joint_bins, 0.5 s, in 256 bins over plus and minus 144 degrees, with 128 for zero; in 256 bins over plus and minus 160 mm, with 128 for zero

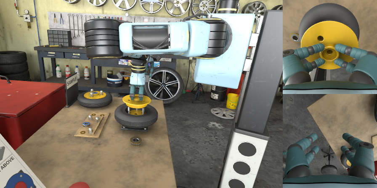R joints 103 47 -108 110 -85 78 153, 445 -166 171, 0 0 -100, 3 100 0, 58, tips 18 -37 131, 19 37 131, -19 37 131, -19 -37 131. L joints 88 43 -101 127 -100 80 20, 350 105 122, 1 -1 -100, 43 -90 1, 19, tips 19 17 108, 19 -18 108, -19 -18 108, -19 17 108. Torso joints 723. Base. Camera -8 779 426, 42 -84 -34, -89 -46 5

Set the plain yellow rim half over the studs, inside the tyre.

128 128 128 128 128 128 128 133 128 128 128 128 128 128 128 128 128 128 128 128 127 128 127 127 126 127 128 10 128 128 128 128 128 128 128 128 128 128 128 128 128 128 128 128
